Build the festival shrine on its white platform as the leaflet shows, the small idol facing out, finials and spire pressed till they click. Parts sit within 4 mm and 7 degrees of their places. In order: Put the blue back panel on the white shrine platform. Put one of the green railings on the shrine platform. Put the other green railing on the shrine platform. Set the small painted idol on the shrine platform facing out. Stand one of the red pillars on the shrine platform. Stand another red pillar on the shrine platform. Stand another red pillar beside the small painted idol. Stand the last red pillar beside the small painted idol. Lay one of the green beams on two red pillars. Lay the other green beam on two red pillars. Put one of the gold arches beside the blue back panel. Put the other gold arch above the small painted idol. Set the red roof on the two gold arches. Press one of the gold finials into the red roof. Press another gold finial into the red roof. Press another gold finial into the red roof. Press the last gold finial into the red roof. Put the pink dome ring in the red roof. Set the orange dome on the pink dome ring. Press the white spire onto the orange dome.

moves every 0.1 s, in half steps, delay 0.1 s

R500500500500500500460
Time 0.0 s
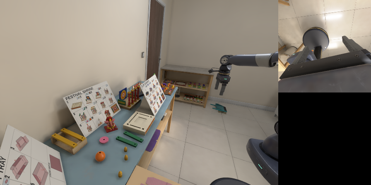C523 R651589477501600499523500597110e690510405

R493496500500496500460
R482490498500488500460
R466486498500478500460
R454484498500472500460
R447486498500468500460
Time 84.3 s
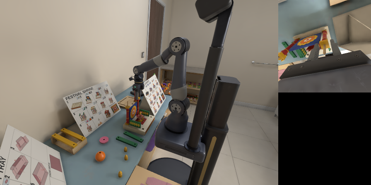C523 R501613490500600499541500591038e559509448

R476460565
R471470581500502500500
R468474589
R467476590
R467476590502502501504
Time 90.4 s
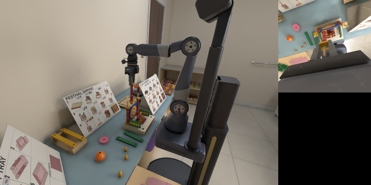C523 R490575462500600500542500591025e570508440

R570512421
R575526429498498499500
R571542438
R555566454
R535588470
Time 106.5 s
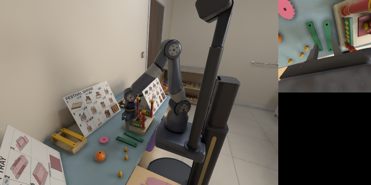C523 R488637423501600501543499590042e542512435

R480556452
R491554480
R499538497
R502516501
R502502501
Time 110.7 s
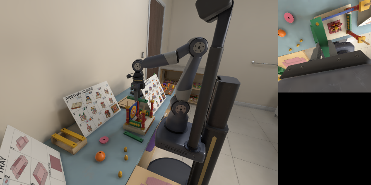C523 R499597449500600500541500591025e578508440

R491506488
R486510477498500499500
R488512481
R495514492
R500518500
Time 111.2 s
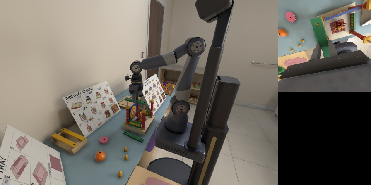C523 R497599445500600500541500591025e575508440

R502522501
R500532500
R499542502
R501540503
R502530501
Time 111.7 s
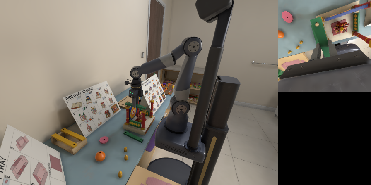C523 R497608445500600500541500591025e571508441

R500516500
hold
hold
R502500501500500500513
hold
hold
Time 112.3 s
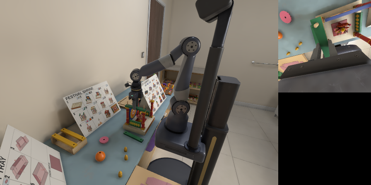C523 R497611445500600500541500591026e569508441

hold
R502496501
R502476501
R500458496
R502466466500502500500
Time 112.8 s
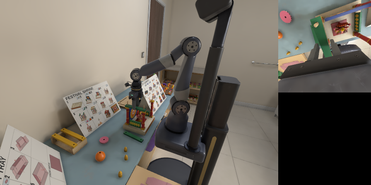C523 R497609445500600500541500591038e570508441

R504488437500506500504
R506518422500506500500
R506548422498506499500
R505572435498506499500
R503586450498506499500
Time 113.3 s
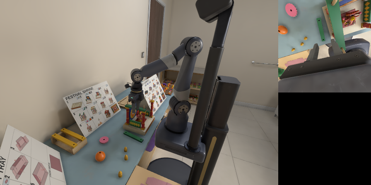C523 R498610429500600500545499589042e570508441

R503594457499506502500
R503594462499506502500
R498592480497506501500
R492590502497508501500
R492570521499506502500
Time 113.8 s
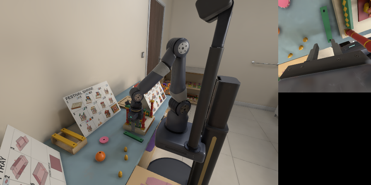C523 R498635418500600500550500587042e549510434

R492544528
R496522521500502500500
hold
hold
hold
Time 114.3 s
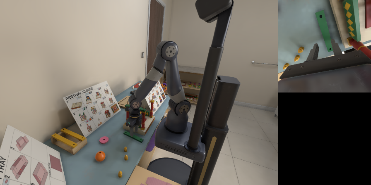C523 R496646423500600500553500585042e537514433

R500502504
R497506508
R496516518
R493522526
R496514521
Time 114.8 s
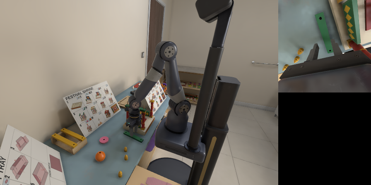C523 R496648425500600500553500585042e535514433

R499504509
hold
hold
R500518500
R499534497
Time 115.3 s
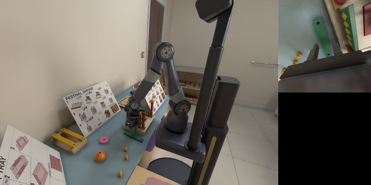C523 R495650427500600500553500585042e533515434

R499532497
R500522500
R502512501
hold
hold
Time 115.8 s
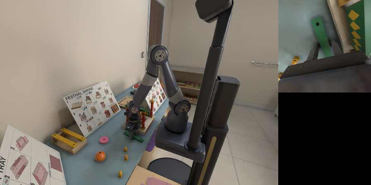C523 R495657427500600500553500585042e525519432

R501498503499500502460
R501500503500500500460
R502500501500500500460
hold
hold
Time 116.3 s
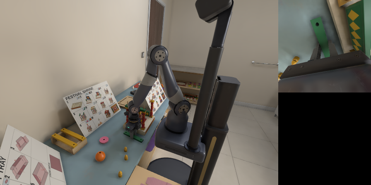C523 R495657427500600500553500585025e525519432

hold
R500496500
R500480500
R502462501
R504456493
R508452484500498500500
